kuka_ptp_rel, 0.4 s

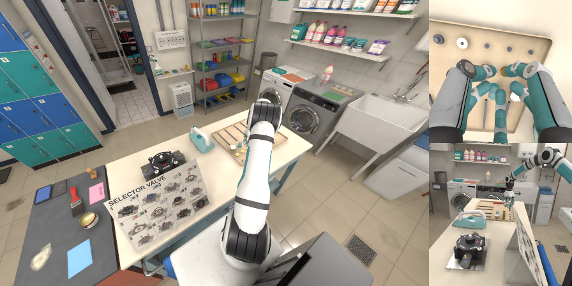R joints 48 50 75 0 56 -92, 491 -480 117, -1 1 -100, 72 70 0, 32, tips 0 -24 147, 23 -7 147, 14 19 146, -14 19 147, -22 -8 146. Torso joints 767. Base. Head -33 44. Camera 11 139 856, 59 -39 -70, -55 -83 0

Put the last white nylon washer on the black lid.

PTP_REL {A1 5.40, A2 11.24, A3 -14.92, A4 0.04, A5 3.85, A6 -0.13}
GRIP(32.1)
